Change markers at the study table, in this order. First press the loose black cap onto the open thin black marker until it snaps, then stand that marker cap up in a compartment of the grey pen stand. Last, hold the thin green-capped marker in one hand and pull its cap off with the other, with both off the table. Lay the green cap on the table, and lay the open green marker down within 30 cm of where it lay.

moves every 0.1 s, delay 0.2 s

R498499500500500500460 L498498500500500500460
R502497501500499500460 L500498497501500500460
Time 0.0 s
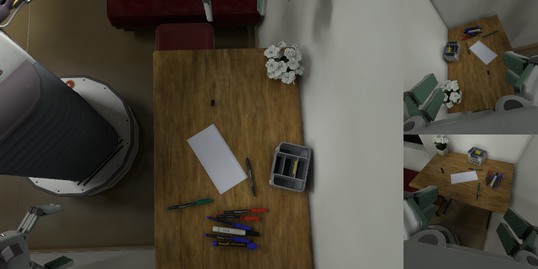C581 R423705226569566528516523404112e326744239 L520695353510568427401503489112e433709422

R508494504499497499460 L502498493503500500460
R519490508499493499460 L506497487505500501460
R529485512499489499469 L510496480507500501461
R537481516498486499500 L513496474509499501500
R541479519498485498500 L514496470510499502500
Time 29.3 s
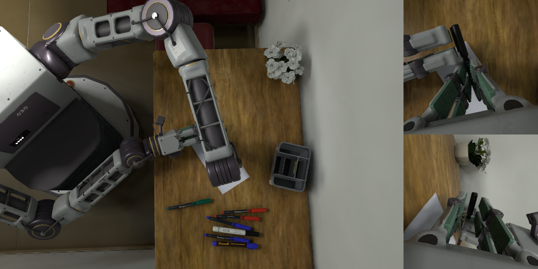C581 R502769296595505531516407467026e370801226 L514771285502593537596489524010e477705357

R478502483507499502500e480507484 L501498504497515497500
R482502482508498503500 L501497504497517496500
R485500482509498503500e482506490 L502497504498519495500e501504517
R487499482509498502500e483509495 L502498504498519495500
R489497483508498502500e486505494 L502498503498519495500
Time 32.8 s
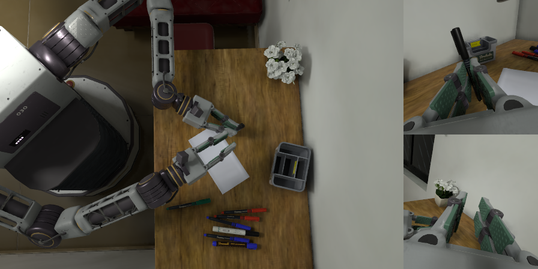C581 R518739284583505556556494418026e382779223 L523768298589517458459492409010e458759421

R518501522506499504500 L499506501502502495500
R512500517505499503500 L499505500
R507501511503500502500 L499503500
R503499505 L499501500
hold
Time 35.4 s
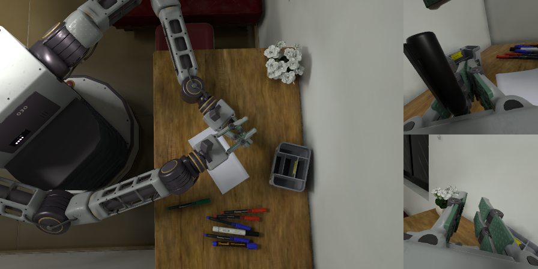C581 R530739294581504558558508419026e391769234 L534771288571509430430500429001e456760422

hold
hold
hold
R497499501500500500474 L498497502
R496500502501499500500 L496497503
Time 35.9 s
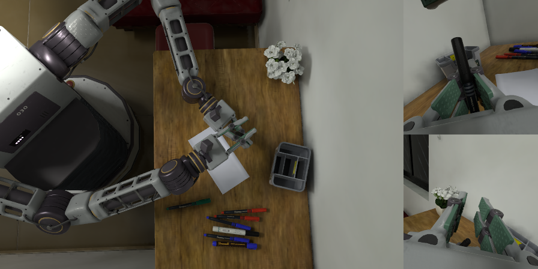C581 R530739294581504558558508419026e391769234 L534771287570509430429500429001e457760421

R495500503 L494497505
R494500504501498500500 L493496507
R493501505502498500500 L492497508500500500494
R492503506502497500500 L492496508
R492503505502497499500 L493497507
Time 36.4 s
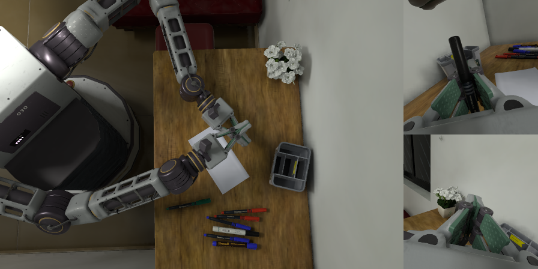C581 R529740295580504560559509420000e391771234 L532771289570509430429500429001e454763423

R493502505 L494497506
R494503504501499500500 L496497504
R495503503 L497497502
R497502501
R498501501 L498498501
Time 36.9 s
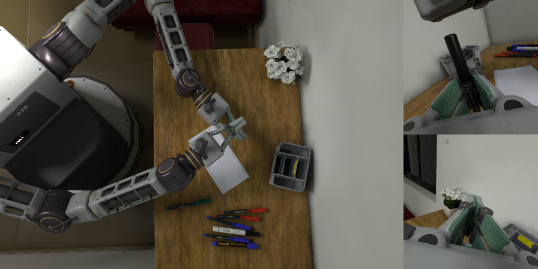C581 R526743297578501563562511423000e390775235 L530770293570509430429500429000e449766426

R498499501
hold
hold
hold
hold
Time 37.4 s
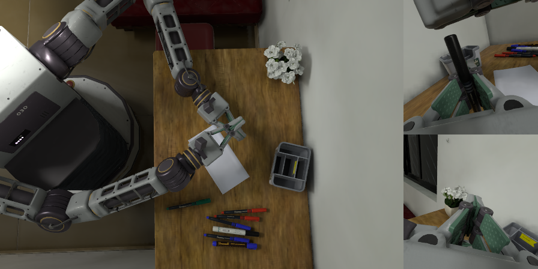C581 R526744298578501563562511423000e389776235 L529770293570509430429500429000e449766426

R498499500
R498500501
R499502501
R500503501
R499505501
R499506501500499501500
R499508501499499501500
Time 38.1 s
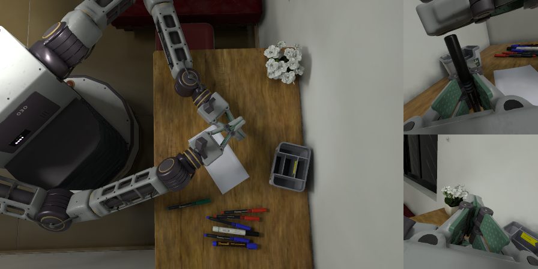C581 R526746298578501563562511423000e389776235 L529770293570509430429500429000e449766426

R499510501498500502500
R499514501497500503500
R500517500497499503500
R501519499
R501521499498500504500
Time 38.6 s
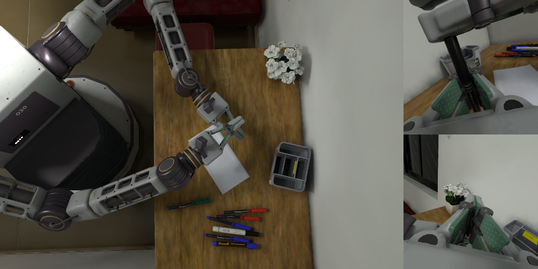C581 R526747299577503564563510423000e389777236 L529770293570509430429500429000e449767426

hold
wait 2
R501522499
R501523499
R501525499497499504500
R502527499
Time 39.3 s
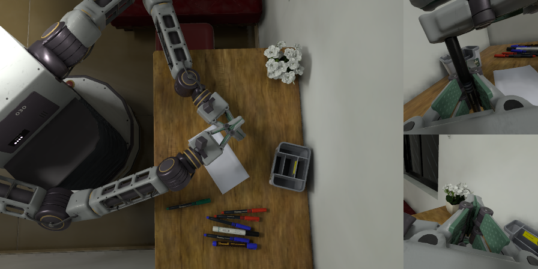C581 R526747299577503564563511423000e390776236 L529770293570508430429500429000e449767426

R502528499
R502529499496500505500 L500498499
hold
hold
hold
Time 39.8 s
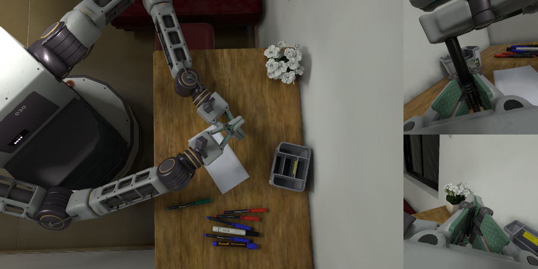C581 R526747299577504564564510423000e390776236 L529770293570508430429500429000e449767426

R500500500500500500500 L500500500500500500500
hold
hold
hold
hold
hold
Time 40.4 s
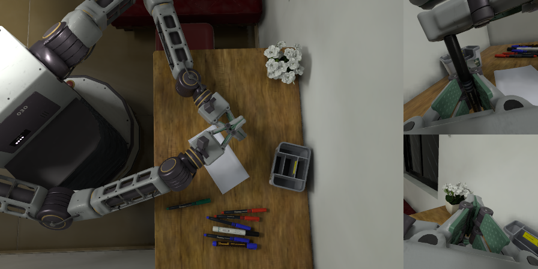C581 R526747299577504564564510423000e390776236 L530770293570508429429500429000e449767426

hold
Re501496498
R498501500
R498502500e501495496
R498503500e500497497
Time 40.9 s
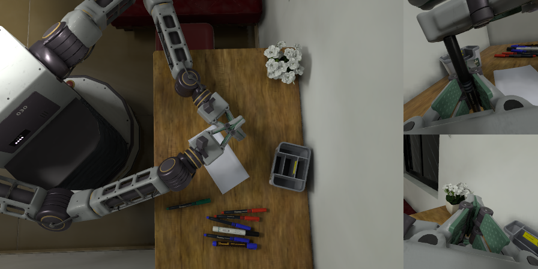C581 R526747299577504564564510423000e390776236 L529770293570508429429500429000e449767426

Re501497498
R499504499
hold
R499504500
hold
hold
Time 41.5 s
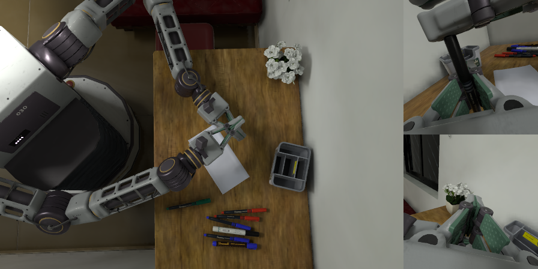C581 R526747299577503564564510423000e389774234 L529770293570508429429500429000e449767426

L499498500500500500524
hold
hold
hold
hold
L497499502
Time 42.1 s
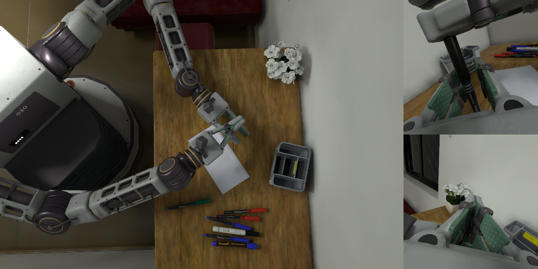C581 R526747299577503564564510423000e390774234 L529770293570508429429500429024e449767426

L495499505
L491499508501500501500
L489499510
L487499512501500501500
L487500512501500501500
L488500510
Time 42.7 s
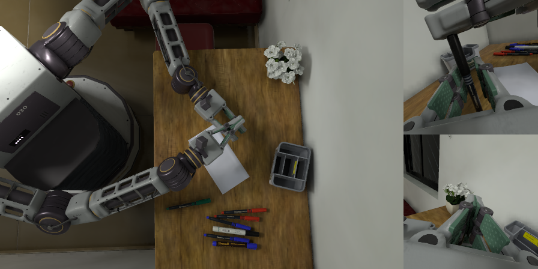C581 R526747299577503564564510424000e390774234 L526770296570510430429500429024e445768428

L491500509501500500500e487506505
L493499506501500500500e490507503
L495499504e494506501
Le498503500
hold
